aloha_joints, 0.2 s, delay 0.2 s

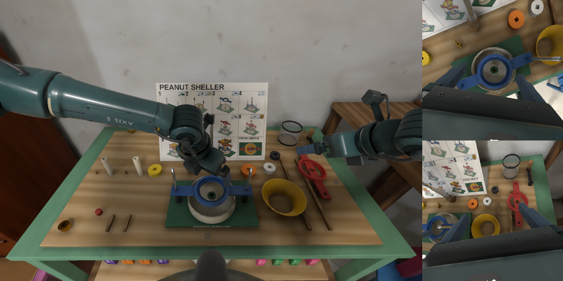R joints 92 81 -92 132 -120 59 49, 460 -285 235, 67 13 -73, 19 -98 0, 110. L joints 105 21 -114 108 -97 57 55, 448 8 152, 25 -19 -95, -57 -82 1, 110. Torso joints 371. Base. Head 0 40. Camera 114 0 549, 77 0 -64, 0 -100 0
[1.834, 0.363, -1.983, 1.877, -1.689, 0.993, 0.961, 1.00, 1.603, 1.416, -1.599, 2.306, -2.101, 1.025, 0.857, 1.00, 0.371, 0.000, 0.000, 0.000, 0.001, 0.698]

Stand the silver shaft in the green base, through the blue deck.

[1.892, 0.256, -1.898, 1.519, -1.401, 1.187, 0.898, 1.00, 1.598, 1.416, -1.602, 2.306, -2.108, 1.021, 0.860, 1.00, 0.373, 0.000, 0.000, 0.000, 0.002, 0.699]
